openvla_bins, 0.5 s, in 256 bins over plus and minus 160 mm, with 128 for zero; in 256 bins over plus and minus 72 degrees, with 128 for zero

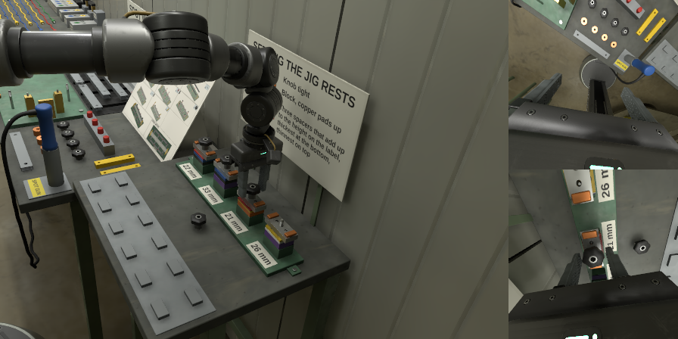R -4 43 1027, -10 84 53, -81 24 -53, 45. L -660 -359 1068, -10 84 53, 79 39 -48, 110. Base. Camera 683, 10 -84 -53

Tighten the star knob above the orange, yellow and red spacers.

127 128 128 124 163 150 53 128 128 128 128 128 128 255 128 128 128
